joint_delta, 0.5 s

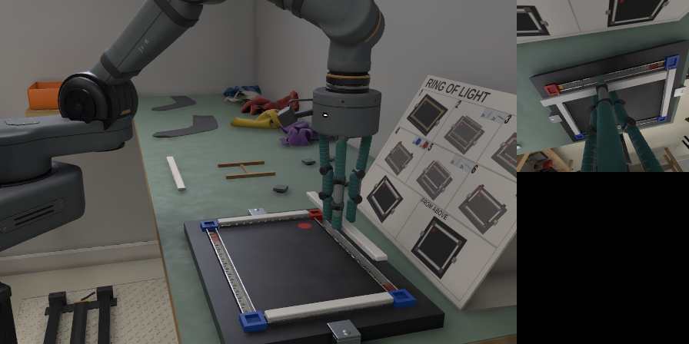R joints 29 49 38 78 -22 77 -85, 288 -490 76, 0 1 -100, -26 -97 -1, 27. Torso joints 716. Base. Camera -425 -749 381, 83 47 -30, 50 -87 0

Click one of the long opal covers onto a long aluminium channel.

R522493542476511471495492 B500500500
